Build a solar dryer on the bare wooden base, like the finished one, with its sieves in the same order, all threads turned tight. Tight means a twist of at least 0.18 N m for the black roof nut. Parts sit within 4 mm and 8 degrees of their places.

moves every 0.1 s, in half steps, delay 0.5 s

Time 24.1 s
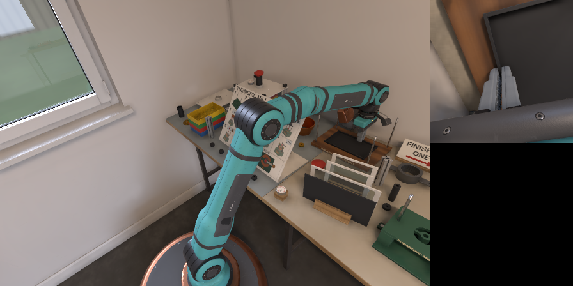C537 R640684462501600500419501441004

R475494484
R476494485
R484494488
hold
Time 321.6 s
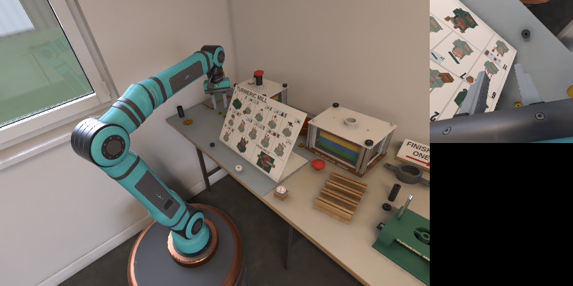C537 R484638491501600500400501494037

R490606499
R494600500
R498578499
R498554499
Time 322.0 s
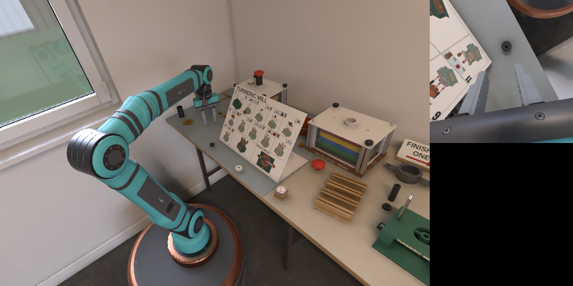C537 R472656491500600500405500468037

R498526499
R499510497
hold
hold
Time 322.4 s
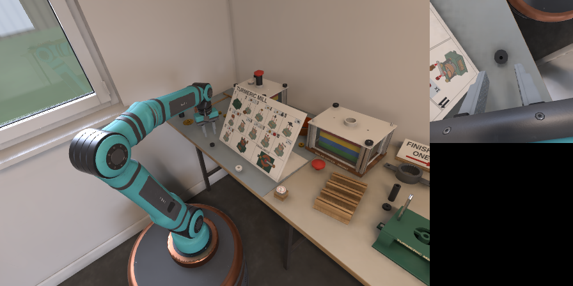C537 R470675491500600500406500466037

hold
hold
hold
hold
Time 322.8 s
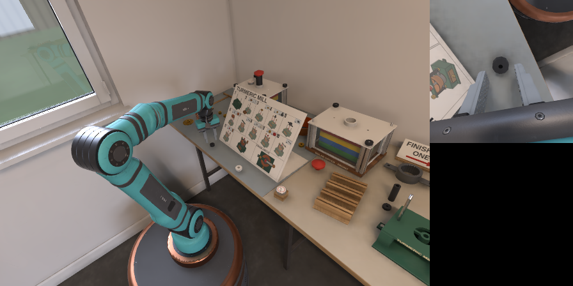C537 R470681491500600500406500466037

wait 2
R501506498500502500500
R501516498
R500530500
R498536499
R498534499
R498526499
hold
